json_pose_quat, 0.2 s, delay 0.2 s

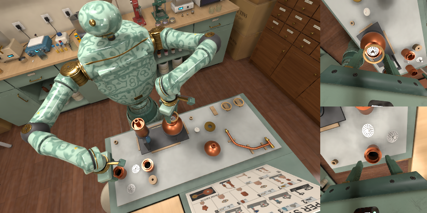R 528 -275 110, 0 0 -100, 98 -21 1, 66. L 470 81 215, 1 0 -100, 56 -83 1, 59. Base. Camera 779 -60 804, -54 16 -83, 47 88 -13
{"right": {"position": [0.528, -0.275, 0.110], "rotation": [0.003, 0.776, 0.630, 0.000], "gripper": 0.066}, "left": {"position": [0.470, 0.081, 0.215], "rotation": [0.002, 0.956, 0.295, 0.005], "gripper": 0.059}, "base": [0.000, 0.000, 0.000]}

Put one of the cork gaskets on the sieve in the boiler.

{"right": {"position": [0.528, -0.274, 0.110], "rotation": [0.004, 0.777, 0.630, 0.001]}, "left": {"position": [0.467, 0.081, 0.209], "rotation": [0.005, 0.956, 0.294, 0.005], "gripper": 0.057}}
